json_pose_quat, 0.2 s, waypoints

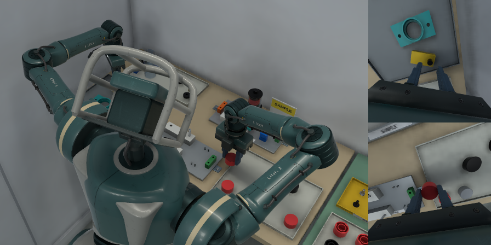R 404 -16 70, -1 -1 -100, 5 -100 1, 38. L 412 544 76, -1 2 -100, 41 91 1, 38. Base. Camera -383 -516 1192, 51 46 -72, 68 -74 1
{"right": {"position": [0.404, -0.016, 0.070], "rotation": [0.006, 1.000, 0.026, -0.003], "gripper": 0.038}, "left": {"position": [0.412, 0.544, 0.076], "rotation": [0.004, -0.211, -0.978, -0.007], "gripper": 0.038}, "base": [0.000, 0.000, 0.000]}

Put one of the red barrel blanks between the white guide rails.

{"right": {"position": [0.390, 0.044, 0.085], "rotation": [0.005, 0.999, 0.035, 0.001], "gripper": 0.029}, "left": {"position": [0.412, 0.545, 0.076]}}
